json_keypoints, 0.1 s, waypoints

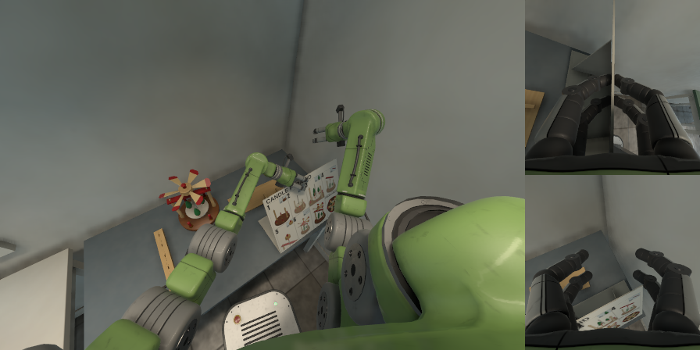R 593 -464 387, 70 -12 -71, -17 -99 1, 66, tips 19 -41 146, 18 41 146, -18 40 146, -18 -41 146. L 483 -335 240, -15 -78 -61, -83 -23 50, 0, tips 18 6 146, 18 -6 146, -18 -6 146, -18 6 146. Base. Camera 107 -26 858, 60 -19 -78, -31 -95 0
{"right": {"points": [509.0, -449.0, 471.6, 599.9, -421.6, 386.5, 585.2, -506.2, 386.9], "thumb": [18.7, -41.2, 146.3], "index": [18.4, 40.7, 146.4], "middle": [-18.4, 40.2, 146.1], "ring": [-18.4, -40.8, 146.4]}, "left": {"points": [501.1, -241.0, 312.6, 475.1, -336.9, 244.7, 491.8, -332.3, 234.7], "thumb": [18.4, 5.9, 145.6], "index": [18.4, -6.1, 145.7], "middle": [-18.4, -6.0, 145.7], "ring": [-18.4, 6.0, 145.7]}, "base": [0.0, 0.0, 0.000]}

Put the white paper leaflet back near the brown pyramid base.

{"right": {"points": [508.8, -448.7, 471.6, 599.7, -421.1, 386.5, 585.0, -506.2, 387.0], "thumb": [18.7, -41.3, 146.3], "index": [18.4, 41.3, 146.4], "middle": [-18.4, 40.6, 146.1], "ring": [-18.4, -41.4, 146.4]}, "left": {"points": [501.8, -241.4, 322.8, 475.0, -336.9, 254.6, 491.8, -332.5, 244.7], "thumb": [18.4, -23.6, 125.2], "index": [18.4, 35.0, 113.6], "middle": [-18.4, 33.7, 113.7], "ring": [-18.4, -34.9, 113.7]}, "base": [0.1, -0.4, 0.001]}
